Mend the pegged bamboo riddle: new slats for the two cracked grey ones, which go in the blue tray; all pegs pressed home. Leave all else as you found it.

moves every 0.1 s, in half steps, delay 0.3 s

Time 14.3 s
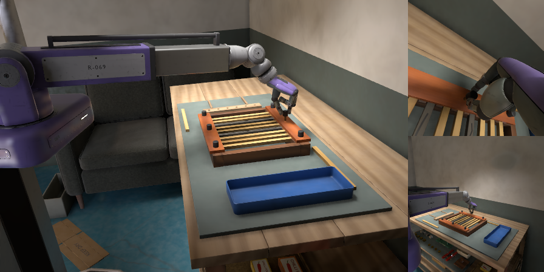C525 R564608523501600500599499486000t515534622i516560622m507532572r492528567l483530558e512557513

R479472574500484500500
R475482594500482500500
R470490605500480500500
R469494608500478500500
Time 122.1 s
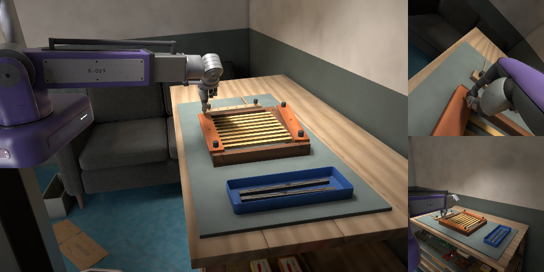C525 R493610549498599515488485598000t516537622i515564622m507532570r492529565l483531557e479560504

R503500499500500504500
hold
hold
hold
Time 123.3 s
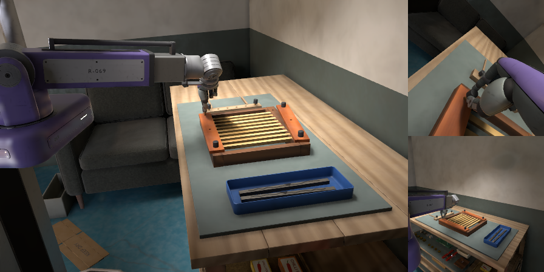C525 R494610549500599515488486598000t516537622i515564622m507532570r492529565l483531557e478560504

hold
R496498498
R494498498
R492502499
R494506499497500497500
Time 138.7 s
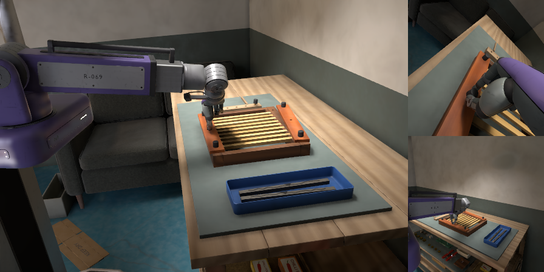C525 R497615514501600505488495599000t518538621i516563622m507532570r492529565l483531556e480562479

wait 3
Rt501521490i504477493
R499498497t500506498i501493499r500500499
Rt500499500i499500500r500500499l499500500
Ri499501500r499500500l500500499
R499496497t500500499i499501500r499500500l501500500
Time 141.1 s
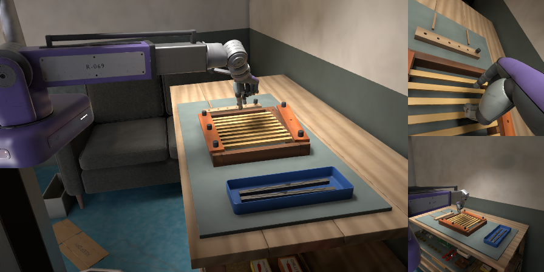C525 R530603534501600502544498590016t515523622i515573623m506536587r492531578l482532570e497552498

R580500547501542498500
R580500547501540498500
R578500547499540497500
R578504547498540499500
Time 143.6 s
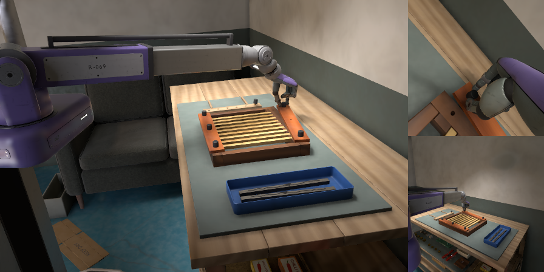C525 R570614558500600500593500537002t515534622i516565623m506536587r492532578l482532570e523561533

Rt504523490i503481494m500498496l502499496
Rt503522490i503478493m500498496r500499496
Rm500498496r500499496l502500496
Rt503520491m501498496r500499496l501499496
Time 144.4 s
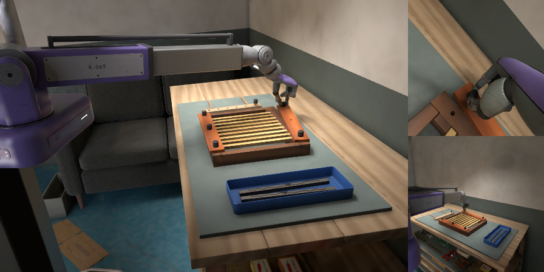C525 R570614559500600500593500537000t515536621i516562622m506534581r492530573l483531564e523561533

R496474498m500499496r500499496l500500498
R486482498m500499496r500499496l500500498
R472490499
R461496499m500500497r500500497l500501499
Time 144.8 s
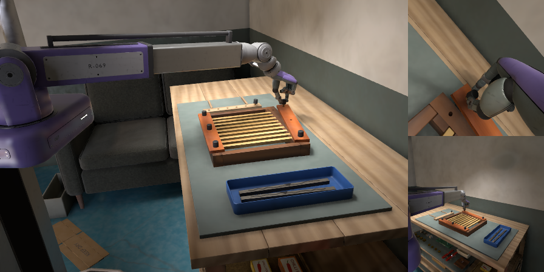C525 R570611559501600500593499537000t515536621i516562622m507533576r492529569l484530560e523558533

R458498497
R461498494
R467498495m500500498r499501498
R479498498
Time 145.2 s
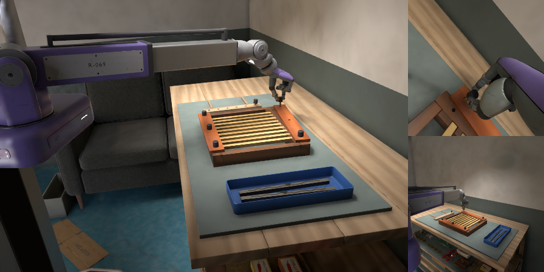C525 R566609559501600500593499537000t515536621i516562622m507532572r492528566l483530557e518557533

hold
hold
hold
R498498499
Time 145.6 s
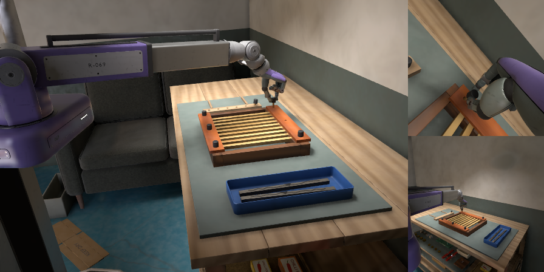C525 R560609558501600500593499537000t515536621i516562622m507532570r492529564l483531557e512557532

R498504499
R498508499
R499508497501500498500
R499508497
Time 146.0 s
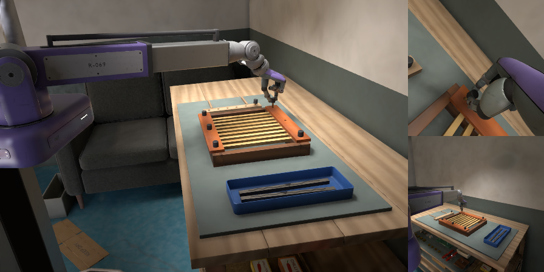C525 R559609558501600500593499537000t515536621i516562622m507532570r492529564l483531557e512557532

hold
hold
hold
hold
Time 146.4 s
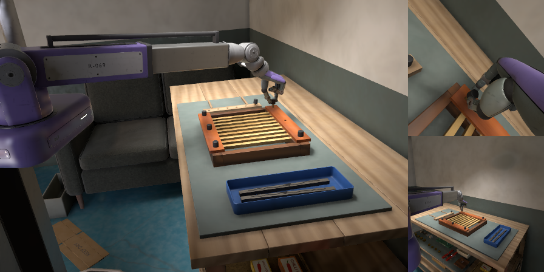C525 R560611558502600500593498537000t515536621i516562622m507532570r492529564l483531557e512558532

Rt505527487i506471489
Rt505528486i506469488
R498500499t505529485i506469487
R498504499
R498508499
R496508498
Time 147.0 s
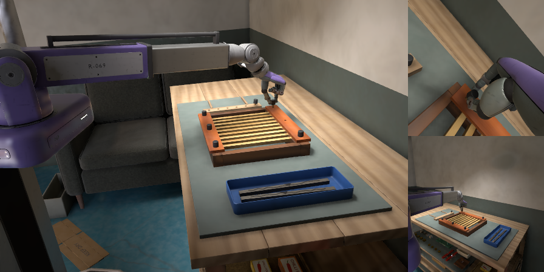C525 R560611558502600500593498537000t515536621i516562622m507532570r492529564l483531557e512559532

R496512498
R499514497
R499516497
R499518497
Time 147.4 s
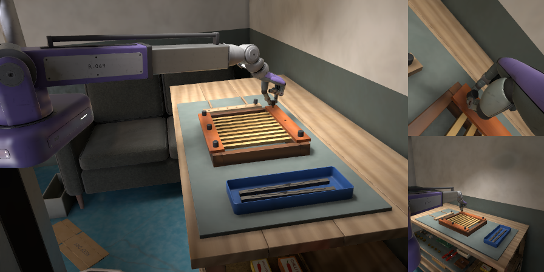C525 R560612558502600500593498537000t515536621i516562622m507532570r492529564l483531557e512560532

R498514499
R498512499
R498514499
R498518499
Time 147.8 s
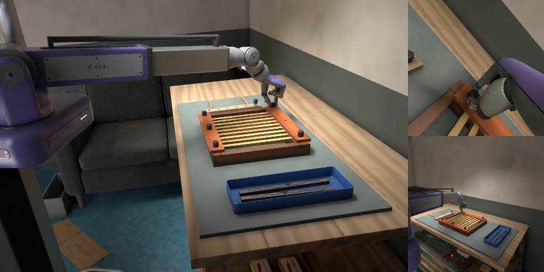C525 R560614558502600500593498537000t515536621i516562622m507532570r492529564l483531557e512561532

R498518499
R500498500
hold
hold
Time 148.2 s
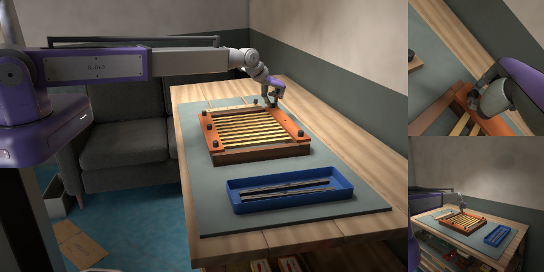C525 R560615558502600501593498537000t515536621i516562622m507532570r492529564l483531557e512562532

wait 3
R498500499t502517493i503482495r500500499
R498498499t500502500i500498500r500500499
R498496499t500499500i500501500r499500500
Rr499500500
Rt500500499i500501500r500500499
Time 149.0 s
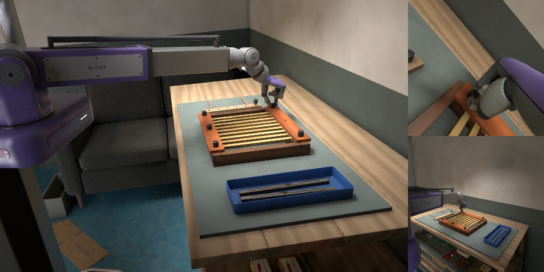C525 R560615558502600500593498537000t515536621i516563622m507532570r492529564l483531557e512562532

R499494497t500500499r500500499
R497480497t501496500i500504500
R497462501t501488500i500511500m500501507r500501506l500499505
R489450521i500512500r500501507l500499507
R478446545t500492500i499508500m499503512r500501505l500500506
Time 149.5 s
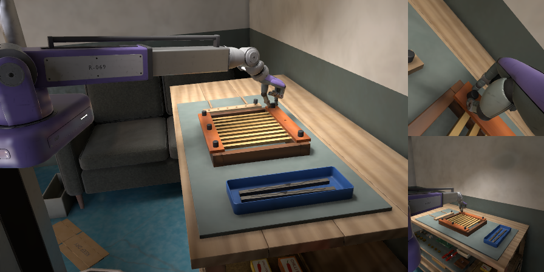C525 R560614558502600500593498537000t514533621i516564623m507532570r492529565l483531557e512561532

R470460570i500502500m499502507r500501503l500500506
R464476584i500499500m500502506r500501503l500502508
R462494593499498502500i500497500m500501503
R460506592m500501503r499501503l500502504
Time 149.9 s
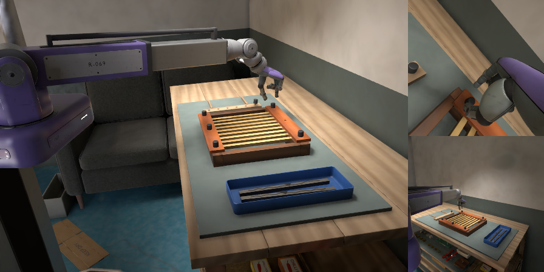C525 R558606563502600500593498537017t515523621i515575623m507533577r492530571l482530563e510554536

R464522583m500501503r499501503l500501502
R470536570m500501503
R483540540502500501500r500500502
R491534516m500501502
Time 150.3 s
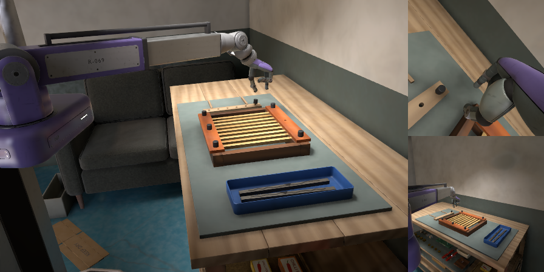C525 R551604580501600500593499537018t515522621i515574623m506535583r492531575l482532569e505552551

R497520501
R498508499
hold
hold
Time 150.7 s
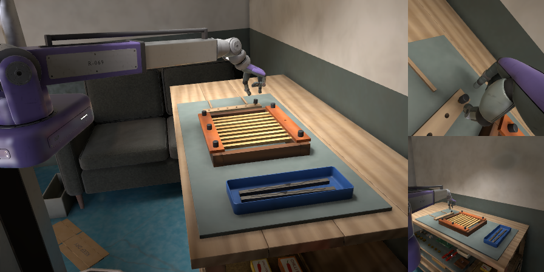C525 R547612590500600500593500537018t515522621i515573623m506536586r491531578l481532570e502559560

hold
hold
R506500496501500507500
R513506495502500516500
R512516497504500521500
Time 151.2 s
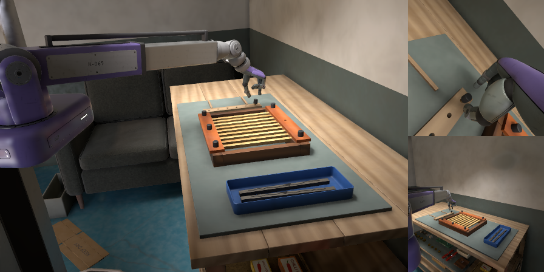C525 R547613590500600500593500537018t515522621i515573623m507537587r491531578l481532570e502560560

R505522498504500521500
R498526499503500514500
R496522498
R496514498
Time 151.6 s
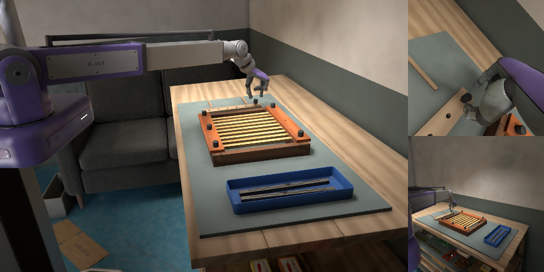C525 R548616590490599502592509537018t515522621i515573623m507537587r491531578l481532570e508560559

hold
hold
hold
Rt500502500i500498500
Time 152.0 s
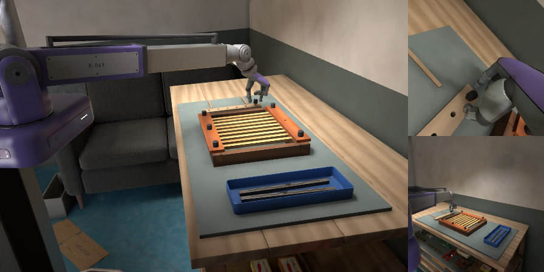C525 R548620590485599503592513537018t515522621i515573623m507537587r491531578l481532570e511563559

Rt500504500i500496500
hold
Rt500504501i500496500
Rt500503501i500496500
Rt500503500i500496499
Rt500505500i500495500
Rt500505500
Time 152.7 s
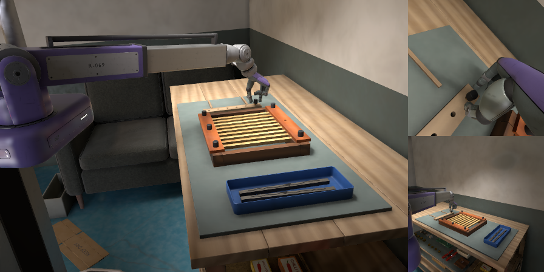C525 R548620590486599503592512537012t515526622i515569623m507537587r491531578l481532570e511564559

Ri500500501
Rt500505500i500499500
Rt500505500i501496500
Rt500505500i501495499
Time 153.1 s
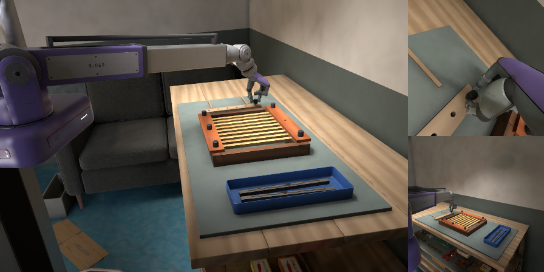C525 R548620590486599503592512537005t515530622i515564622m507537587r491531578l481532570e511564559

Rt500503498i500497499
Rt501512495i501489497m500499497r500499497l501500498
Rt502520491i503481495m500498496r500499496l502499496
Rt503522490i504478493m500498496r500499496
